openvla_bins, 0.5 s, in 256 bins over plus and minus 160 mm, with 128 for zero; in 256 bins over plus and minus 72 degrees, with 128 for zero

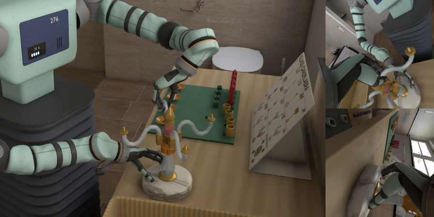R -19 190 1285, 73 69 0, 45 -48 75, 79, tips 3 -5 103, 13 88 104, 3 85 105. L 7 -9 1194, -1 85 52, 95 -16 28, 6, tips 12 -28 104, 20 -46 106, 5 -47 104. Base. Camera 818, 2 -88 -48

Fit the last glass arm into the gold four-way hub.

128 128 128 128 128 128 248 128 128 128 128 128 128 128 128 128 127 135 131 128 128 128 0 128 128 128 128 128 128 128 128 129 128 128 128
